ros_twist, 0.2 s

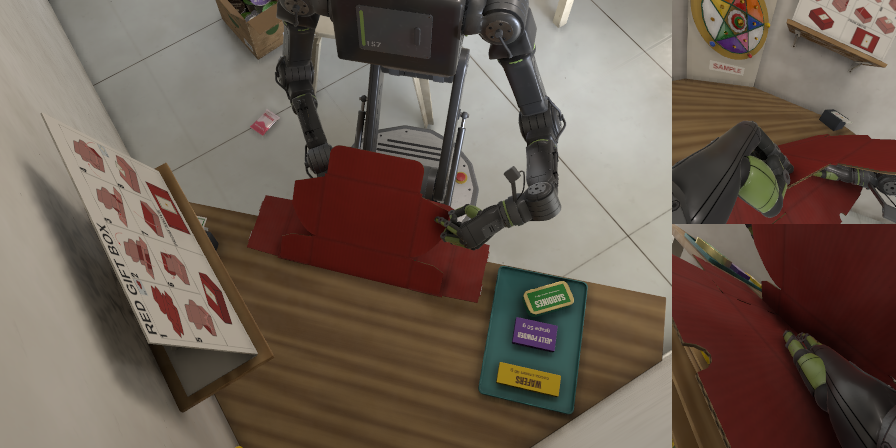R 434 -23 787, 33 26 -91, 77 48 42, 30, tips 56 104 74, 27 145 94, 4 154 101, -18 145 97, -40 123 85. L 421 174 967, -22 -84 -50, -95 30 -8, 0, tips 21 -44 80, 17 -46 124, 6 -44 75, -10 -40 66, -22 -39 60. Base. Camera 1025 225 2315, -37 -19 -91, -25 96 -9

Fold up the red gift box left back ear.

right_twist: {linear: {x: 0.000, y: 0.000, z: 0.000}, angular: {x: 0.00, y: 0.00, z: 0.00}}
right_gripper: {position: 0.015}
right_thumb: {thumb_x: 0.000, thumb_y: 0.000, thumb_z: 0.000}
right_index: {index_x: 0.002, index_y: -0.004, index_z: 0.008}
right_middle: {middle_x: 0.000, middle_y: 0.000, middle_z: 0.000}
right_ring: {ring_x: 0.000, ring_y: 0.000, ring_z: 0.000}
right_little: {little_x: 0.000, little_y: 0.000, little_z: 0.000}
left_twist: {linear: {x: -0.069, y: 0.002, z: -0.082}, angular: {x: 0.12, y: -0.23, z: -0.19}}
left_gripper: {position: 0.000}
left_thumb: {thumb_x: 0.005, thumb_y: 0.002, thumb_z: -0.001}
left_index: {index_x: 0.004, index_y: -0.005, index_z: 0.003}
left_middle: {middle_x: 0.000, middle_y: 0.000, middle_z: 0.000}
left_ring: {ring_x: 0.000, ring_y: 0.000, ring_z: 0.000}
left_little: {little_x: 0.000, little_y: 0.000, little_z: 0.000}
cmd_vel: {linear: {x: 0.000, y: 0.000}, angular: {z: 0.00}}
